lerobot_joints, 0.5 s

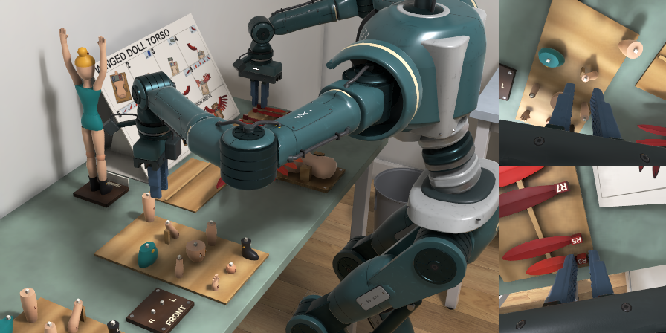R joints 80 43 -95 82 85 -77 -51, 523 -256 25, 0 1 -100, 100 0 0, 17. L joints 91 80 -91 109 -90 89 -138, 396 399 139, 0 0 -100, 21 -98 0, 22. Torso joints 314. Base. Camera -351 1396 909, 41 -76 -50, -88 -48 1
{"right_j1.pos": 79.8, "right_j2.pos": 43.3, "right_j3.pos": -95.4, "right_j4.pos": 81.6, "right_j5.pos": 84.8, "right_j6.pos": -76.5, "right_j7.pos": -50.7, "right_grip.pos": 15, "left_j1.pos": 90.5, "left_j2.pos": 79.8, "left_j3.pos": -90.9, "left_j4.pos": 109.4, "left_j5.pos": -90.0, "left_j6.pos": 89.4, "left_j7.pos": -138.1, "left_grip.pos": 20, "t1.pos": 313.7, "forward.pos": 0.0, "left.pos": 0.0, "turn_left.pos": 0.0}

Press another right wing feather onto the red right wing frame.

{"right_j1.pos": 79.8, "right_j2.pos": 43.3, "right_j3.pos": -95.4, "right_j4.pos": 81.6, "right_j5.pos": 84.9, "right_j6.pos": -76.6, "right_j7.pos": -50.7, "right_grip.pos": 8, "left_j1.pos": 90.5, "left_j2.pos": 79.8, "left_j3.pos": -90.9, "left_j4.pos": 109.4, "left_j5.pos": -90.0, "left_j6.pos": 89.4, "left_j7.pos": -138.1, "left_grip.pos": 20, "t1.pos": 313.7, "forward.pos": 0.0, "left.pos": 0.0, "turn_left.pos": 0.0}
